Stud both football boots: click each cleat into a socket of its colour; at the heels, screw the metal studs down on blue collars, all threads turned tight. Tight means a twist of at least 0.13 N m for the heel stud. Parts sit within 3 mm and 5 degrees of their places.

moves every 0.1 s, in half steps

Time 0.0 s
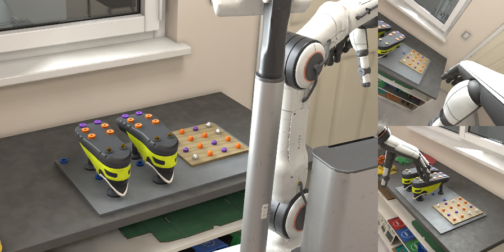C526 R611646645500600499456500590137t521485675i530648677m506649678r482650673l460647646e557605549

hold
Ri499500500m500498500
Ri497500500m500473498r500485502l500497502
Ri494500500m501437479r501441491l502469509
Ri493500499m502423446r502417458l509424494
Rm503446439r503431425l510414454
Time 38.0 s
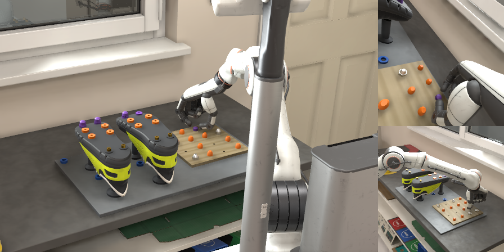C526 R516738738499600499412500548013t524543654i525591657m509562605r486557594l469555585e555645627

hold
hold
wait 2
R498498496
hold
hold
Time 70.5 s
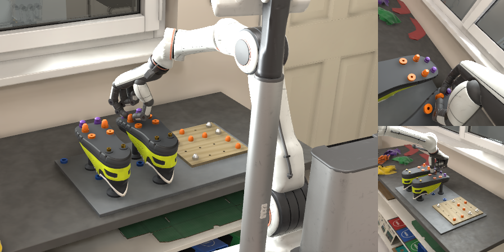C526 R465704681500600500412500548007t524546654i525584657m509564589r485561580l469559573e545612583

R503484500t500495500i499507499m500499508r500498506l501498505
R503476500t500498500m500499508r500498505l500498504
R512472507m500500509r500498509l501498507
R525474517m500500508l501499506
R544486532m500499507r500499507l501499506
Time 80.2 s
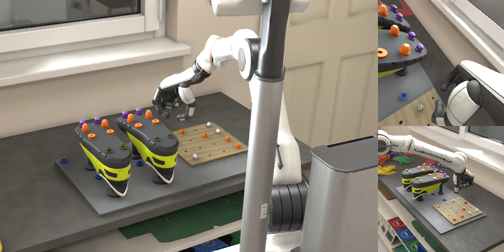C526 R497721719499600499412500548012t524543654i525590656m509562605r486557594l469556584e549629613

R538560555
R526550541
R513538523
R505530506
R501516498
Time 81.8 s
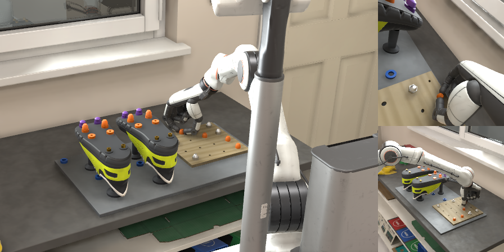C526 R504740731500600500412500548003t525548655i526583657m509562605r486557594l470555585e550640623

Rt500502498i500497498m500500498r500500497l500500498
Rt501505497i501494497m500500495r500500496l501500496
Rt501506497i501494497r500500496l501501496
Rt501507498i501493498m500500495r500500496l501501496
Rm500500496r500500496l501501496
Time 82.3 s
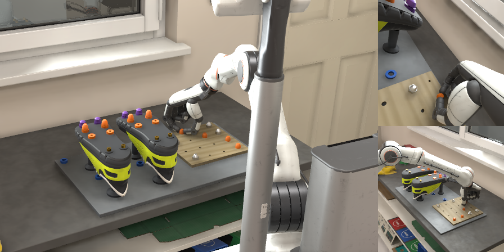C526 R504740731500600500412500548002t525549653i526581656m509562600r486557590l470556581e550640623

R500494497m500500496r500501496
R500486497t500508498i501493497m500500496r500501496l500501497
R498474496t500508497m500500496r500501496l500501497
R495466494m500500496r500501496l500501497
R488454483t501507497m500500496r500501496l500501497
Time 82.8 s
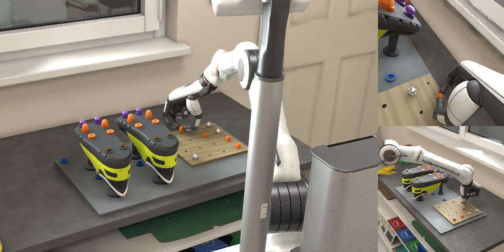C526 R504735730500600500412500548001t524549655i526581657m509562593r486558583l470558575e550638621

R476440469
R464426455m500502498r499502498l500501498
R455422444
R448422437
R444426431m500500499r500502499
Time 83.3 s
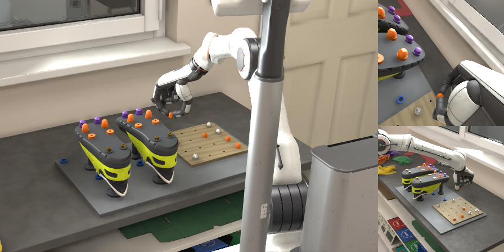C526 R493717718500600501413499548002t524549655i526581657m509564590r486560580l469559572e548626608

R444432429
R441436426
R438442424
R436448422
R436456420
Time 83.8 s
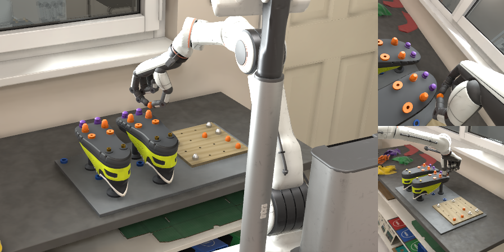C526 R477701698500600501413500549002t524549655i526581657m509564589r486561579l469559572e546615592

R433462417
R431470416
R430478415
R432488414
R429500412
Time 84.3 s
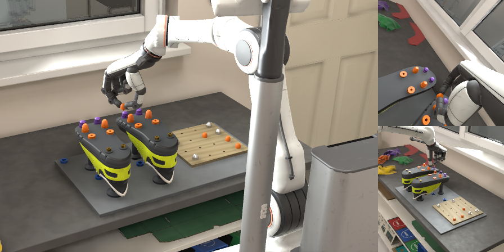C526 R458694676501600501413500549002t524549655i526581657m509564589r486561579l469559572e545610578

R432510414
R439518422
R448520434
R461518449
R478510470
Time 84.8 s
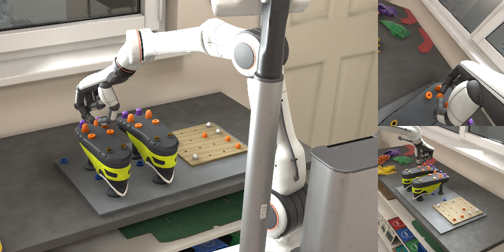C526 R442699657501600501413500548002t524549655i526581657m509564589r486561579l469559572e543609572

R494502488
R501498498
R503498500499500502500
hold
R501502496499500502500
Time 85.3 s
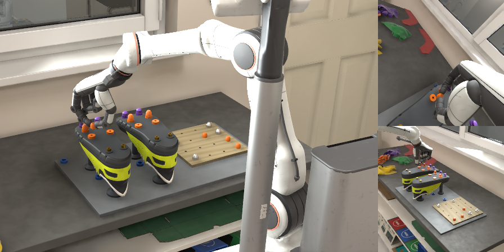C526 R440699655500600500412500548002t524549655i526581657m509564589r486561579l469559572e542609572

R497512488
R495518486499500502500
R497514490
R501510496
R501508498
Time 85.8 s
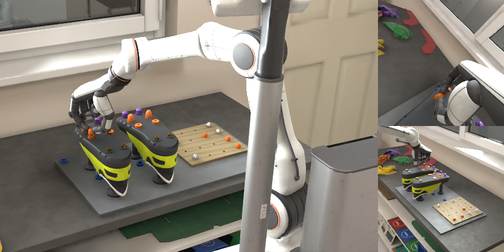C526 R439703653499600499413500548002t524549655i526581657m509564589r486561579l469559572e542609572

R503508500
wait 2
Rt500505498i501494497
R503502500t500502499i500498499
Rt500499500i500501500
R503500500t500499500
R501498498t500498500i500502500
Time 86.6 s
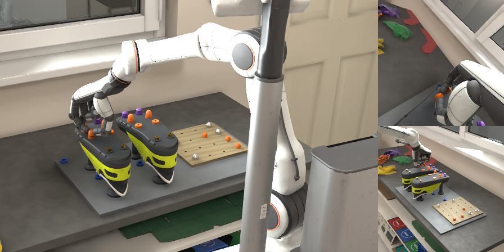C526 R439704653499600499412500548004t524548654i526582657m509564589r486561579l469559572e542609572

R501494498t500497500i500503500
R503486500t500494500i499508500m500499503r500499502l500499502
R504474501m500499508l501496504
R512466507t500498500m500497510r500497508l500499506
R523464516m500499510r500498506l502497506
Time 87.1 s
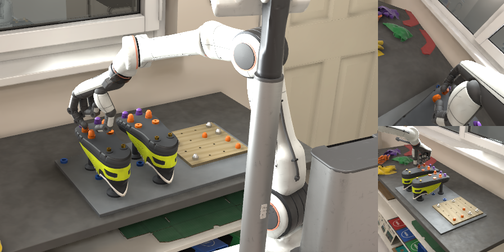C526 R439701653499600499412500548013t524542654i525590657m509562594r486560581l469556575e543609572

R543464533m500500508r500496506l501499508
R560468550r500498505
R575478563m500501503
R580488567r500500503l500500502
R583498570r500501502
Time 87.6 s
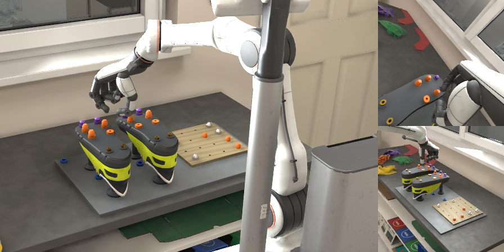C526 R456693667499600499412499548013t524543654i525591657m509562605r486556591l469555584e547609573

R584504571r500501502
R581512568r500501502
R584518568
R581526566m500500501
R580530567
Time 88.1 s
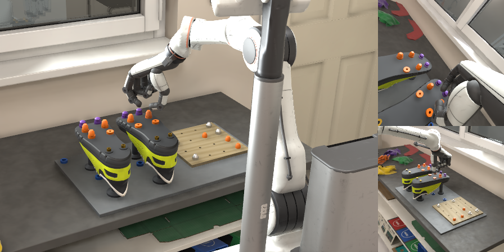C526 R478697686499600499412499548013t524543654i525591657m509562605r486557594l469555585e549611582

R576536565501500498500
R576538565
R576544562
R574548561
R571554558
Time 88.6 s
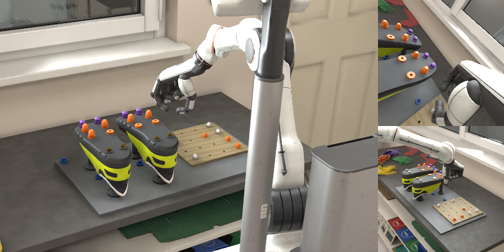C526 R498709704499600499412500548013t524543654i525591657m509562605r486557594l469555585e552616596

R570556557
R565560556
R565562556
R560562550
R554560545
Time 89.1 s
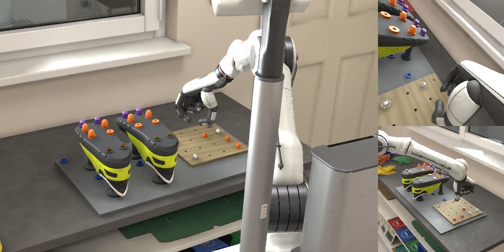C526 R516726719499600499412500548013t524543654i525591657m509562605r486557594l469555585e556627611

R543550536
R532540525
R516530512
R508526503
R503512500
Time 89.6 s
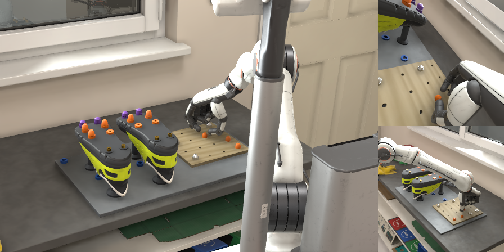C526 R523736725499600499412500548013t524543654i525591657m509562605r486557594l469555585e559634619

R501502498
hold
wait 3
R498498499
hold
hold
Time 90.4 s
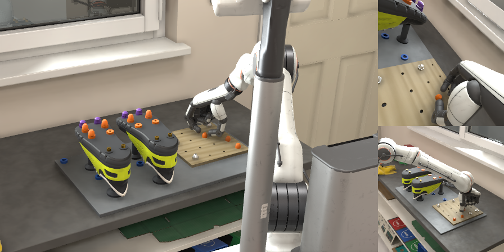C526 R523738725499600499412500548013t524543654i525591657m509562605r486557594l469555585e559634619

R500498497
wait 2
R500508497t500505500i500494499
R500514497501500498500
R501512498i501495500
Rt500502500i500495500
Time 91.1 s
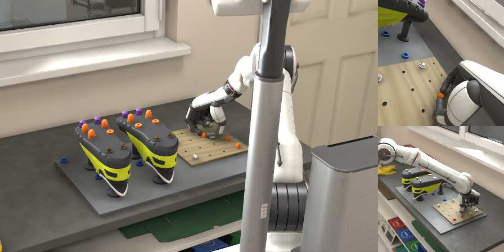C526 R523740725500600500412500548005t524547654i525586656m509562605r486557594l469555585e558634619

Rt500502500
R500498497t500502500i500496500
Rt500499499i500499499
Rt501502498i501496498m500500497r500500497l501501498
Rt501505497i501494496m500499495r500500496l501501496
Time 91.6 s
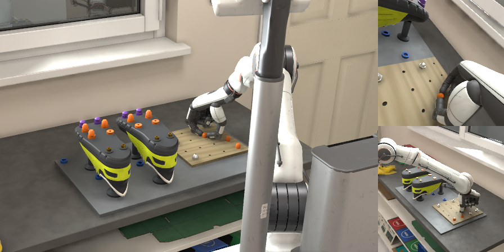C526 R523740725500600500412500548003t525548654i526582656m509562604r486557592l470556583e558634619

Rt501506497i501494497r500500496
Rt501507498i501494498m500500495r500500496l501501496
Rm500500495r500500496l501501496
R500490497r500500496
R498480496t500507498i501493497m500500496r500501496l500501497
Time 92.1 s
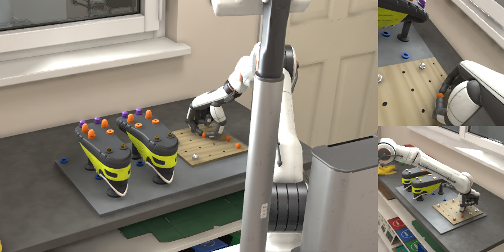C526 R523739725500600500412500548001t525549654i526582656m509561596r486557586l470557577e558634619

R493474492m500500496r499501496l500501497
R487472487
R476462476m500501496r499501497l500501497
R465450467
R453436456
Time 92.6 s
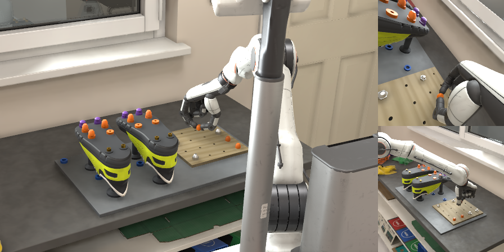C526 R517729719500600500412500548002t524549654i526582656m509562590r486558581l469559573e557628613

R447428451t501507497m500502498r500502498l500501499
R441424446
R439426445
R439430442
R437434441
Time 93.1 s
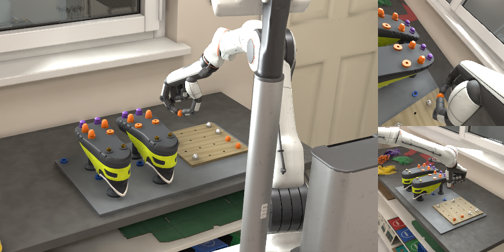C526 R500709705500600501412500548003t524549654i526582656m509564589r486560579l469560572e552617597

R434440438
R431446436
R428452433
R426460432
R423472430
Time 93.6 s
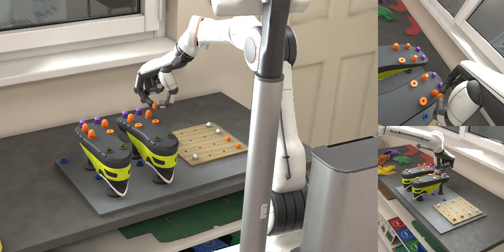C526 R481697688500600500413500548003t524549654i526582656m509564589r486560579l469560572e550611583

R421482429
R423492427
R424500428
R427510431
R434514438
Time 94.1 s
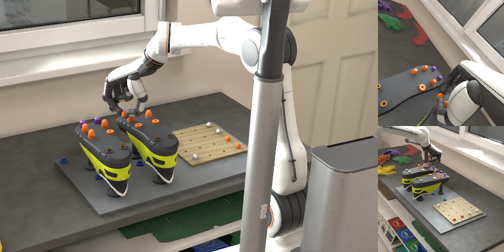C526 R460697669501600500412501548003t524549654i526582656m509564589r486560579l469560572e548609574

R448514452
R464510465
R484504482
hold
R503498500
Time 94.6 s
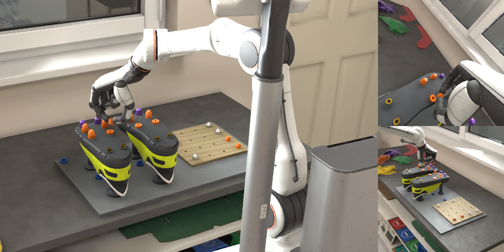C526 R452699663501600500412500548003t524549654i526582656m509564589r486560579l469560572e546609572

hold
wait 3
R504498501
hold
hold
hold
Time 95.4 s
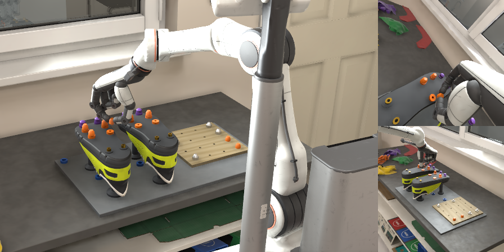C526 R453699663500600500412500548003t524549654i526582656m509564589r486560579l469560572e546609572

R497508490499500502500
R495516484
R497518485
R499512492
R501510496
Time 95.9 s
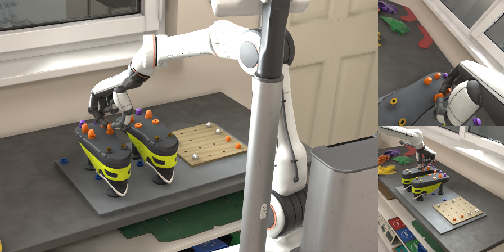C526 R452702661500600500412500548003t524549654i526582656m509564589r486560579l469560572e546609572

R502510497
hold
hold
hold
R501500498t501505498i501494497r500501500
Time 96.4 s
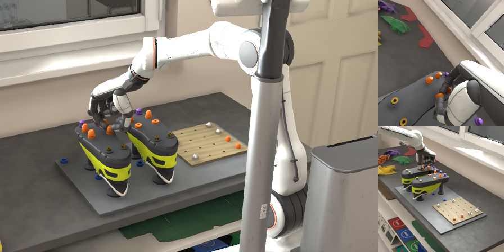C526 R452704660500600500412500548003t524549654i526582657m509564589r486560579l469560572e546609572

Rt500502499i500498499
Rt500499500i500501500r500499500
R503498500t500499500i500502500r500499500
Rt500498500i500502500
R503494500t500497500i499502500
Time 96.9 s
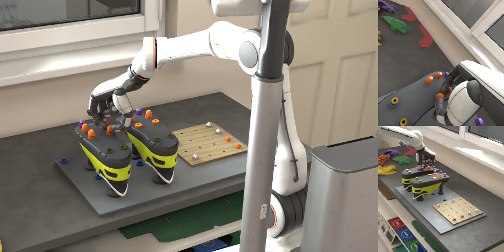C526 R452704660500600499412500548005t524548654i526584657m509564589r486560580l469560572e546609572

R501484498t500494501i499506500m500499503r500500502l500499502
R504474501t500495500i499506500m500499508r500497504l500500504
R516468505t500498500m500499508r500498508l500498505
R533466513m499500509r500499506l501497508
R558472527m499499508r500500504l501498505
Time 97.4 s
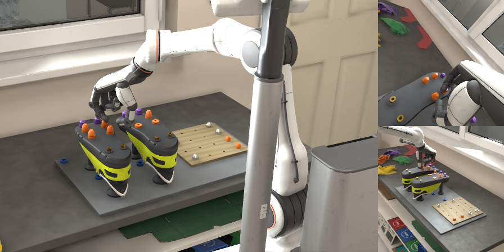C526 R455698662500600500412500548013t524543654i525590657m509563598r486557587l469557578e548608571

R582484538m500500503r500500503
R597496545m500500503r500500503l501500502
R600504547500500500500m500500503r500500503
R603514547m500500503r500500503l500500502
R603520547m500500502r500500503l500499502
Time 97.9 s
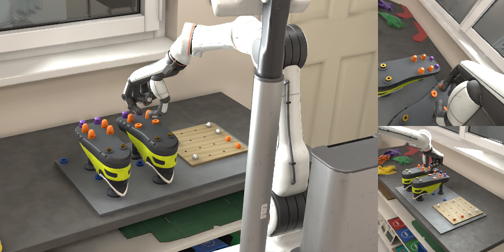C526 R479698674499600500412499548012t524543654i524591657m509562604r486557592l470556583e553607571

R600524547
R598530546l501499501
R598534546
R597538545
R596542547
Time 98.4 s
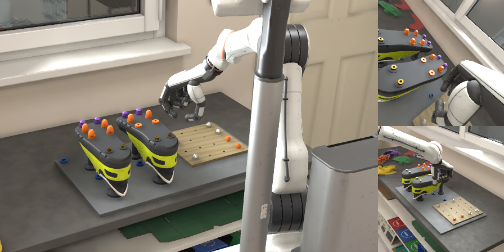C526 R506706686498600500412499548012t524543654i524591657m509562605r486557594l470555585e556609579

R592544544
R592548544
R591550543
R589554542
R586556539
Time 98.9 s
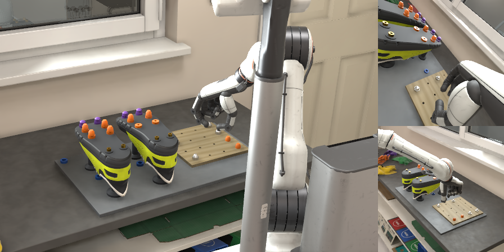C526 R530720698498600499412499548012t524543654i524591657m509562605r486557594l470555585e562614592

R585556538
R577554535
R560546527
R545538520
R526530512
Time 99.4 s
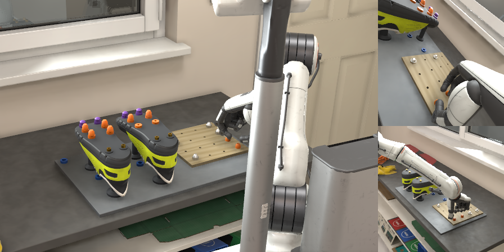C526 R549734707498600499412499548012t524543654i524591657m509562605r486557594l470555585e568622605

R510526503
R503514500
hold
R500498497
hold
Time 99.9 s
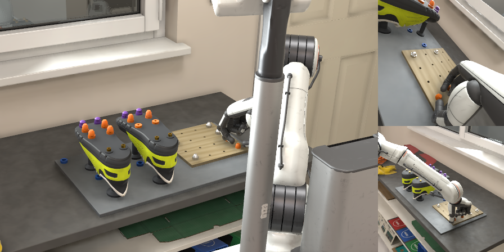C526 R551738708499600499412499548012t524543654i524591657m509562605r486557594l470555585e569624607

Rt500502501i500497500
R498506499501500498500t500505500i501495500
R497512498i501495500
R497510498i501494500
Rt500502500i500494500
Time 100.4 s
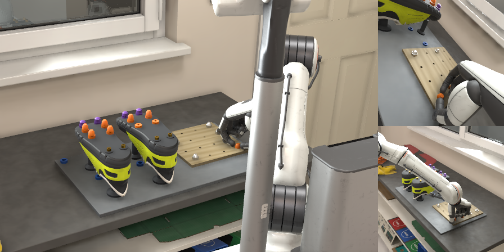C526 R550740708500600500412500548005t524548654i526585657m509562605r486557594l470555585e569624607

Rt500502500
Rt500499500i500499499
Rt501502498i501497497m500500498r500500498l500500498
Rt501505497i501494496m500500495r500500496l501500496
Rr500500496
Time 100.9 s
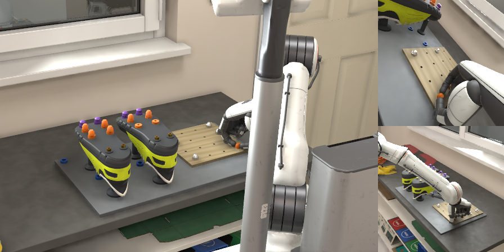C526 R550740708500600500412500548003t525548654i526582656m509562603r486557592l470555583e569624607

Rt500507498i501493498m500500495r500500496l501501496
Rm500500496r499500496l501501496
Rm500500496r499500496
R500490497i501493497m500500496r500501496l500501497
R500482497m500500496r500501496l500501497
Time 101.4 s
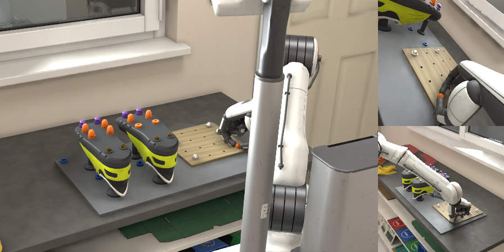C526 R550739708500600500412500548002t524549654i526581657m509562596r486557585l470557577e569624607

R494474495t501507497m500500496r500501496l500501497
R485470491m500500496r499501497l500501497
R467462484
R452454477m500502498r500502498l500501498
R437446471
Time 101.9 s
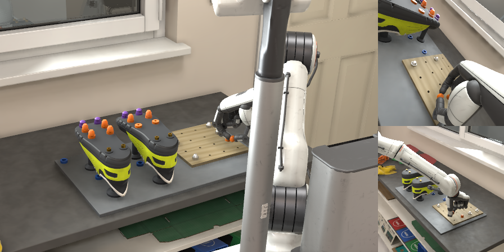C526 R543730705500600500412500548002t524549654i526581657m509563590r486559581l469559573e566619601

R426442465
R417440463m500500499r499502499
R415440462
R417444463
R417446460
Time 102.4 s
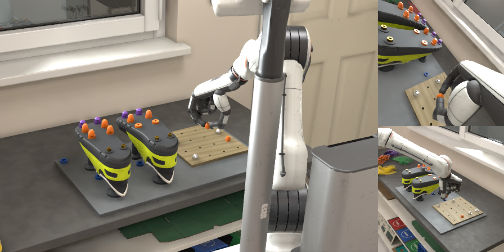C526 R522715696500600500412500548003t524549654i526581657m509564589r486561579l469559572e559612588

R415450462
R414452461
R414454461
R412456460
R410462460
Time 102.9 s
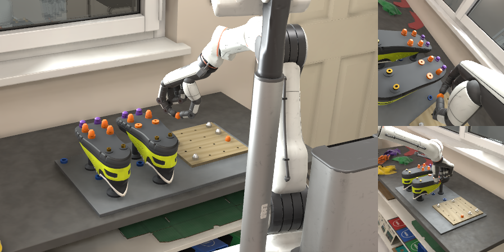C526 R498703686501600500412501548003t524549654i526581657m509564589r485561579l469559572e555609578

R408468459
R412480460
R421488464
R438498472
R455502480
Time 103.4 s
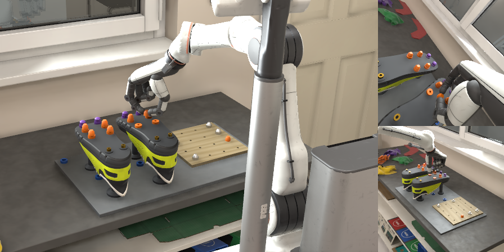C526 R476698676501600500412501548003t524549654i526581657m509564589r485561579l469559572e551608574

R479504488
R495500496
hold
hold
R500508490500500503500
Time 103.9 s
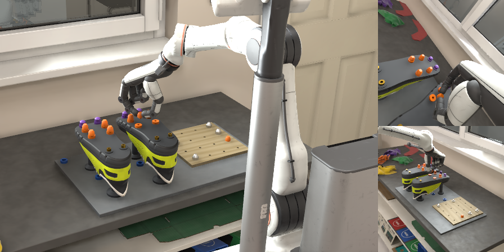C526 R472699675500600500412500548003t524549654i526581657m509564589r485561579l469559572e550608574

R495518484
R495518486499500502500
R498512493
R501510496
R502508497
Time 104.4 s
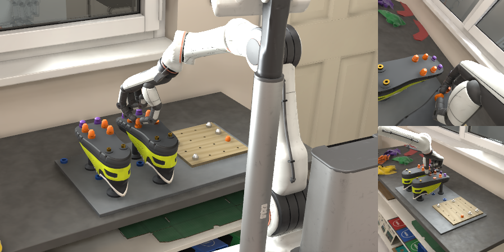C526 R471703672499600499412499548003t524549654i526581657m509564589r485561579l469559572e550608574

R501504498
hold
hold
R503500500t501505498i501495497
Rt500502499i500498499
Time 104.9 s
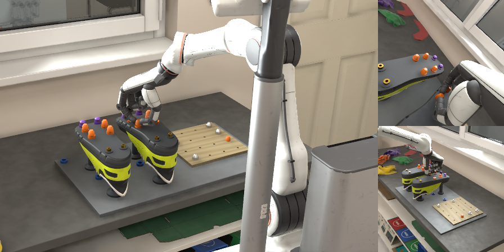C526 R471704672499600499412499548003t524549654i526581657m509564589r485561579l469559572e550608574

Rt500499500i500501500
R501498498t500498500i500501500
Rt500498500i500502500
R501494498t500497500i500502500
R501486498t500494500i499507500m500499503r500499502l500499502
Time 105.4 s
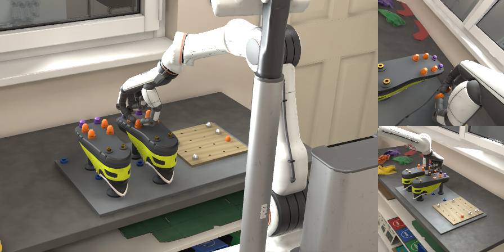C526 R471704672499600499412499548006t524546654i526584657m509564589r485561579l469559572e550608574

R504476501t500496501i499507500m500499508
R513472505i499505500m500497510r500497508l501497507
R525472514m500499510r500498506l501499505
R546482528m500500508l502497505
R566492542r500500503l501498504
